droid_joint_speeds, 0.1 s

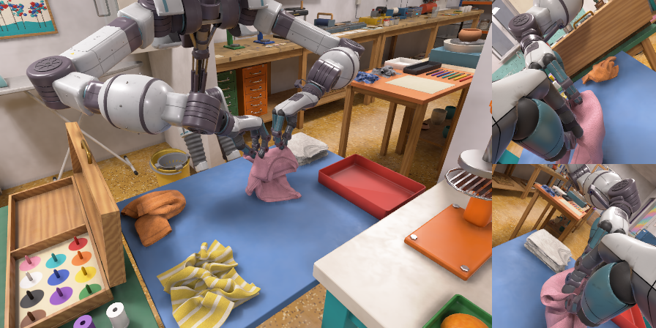R joints 85 58 -74 100 125 -58 -75, 636 -169 140, 2 30 -95, -12 95 29, 0, tips 24 53 151, 35 69 154, 6 67 153. L joints 80 40 -71 108 88 -44 -31, 631 -63 142, 9 -30 -95, -9 95 -30, 0, tips 13 -55 150, 28 -63 153, 6 -70 156. Torso joints 484. Base. Camera 1302 -621 585, -73 46 -51, 55 83 -5

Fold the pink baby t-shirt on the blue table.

[-0.05, -0.02, -0.01, 0.05, -0.02, -0.06, -0.05, 1.00, 0.000, 0.000, 0.000, 0.000, 0.000, 0.000, 0.000, 0.000, 0.000, -0.09, 0.12, -0.04, 0.23, -0.36, 0.13, 0.42, 1.00, 0.000, 0.000, 0.000, 0.000, 0.000, 0.000, 0.000, 0.000, 0.000, 0.000, 0.000, 0.000, 0.00]
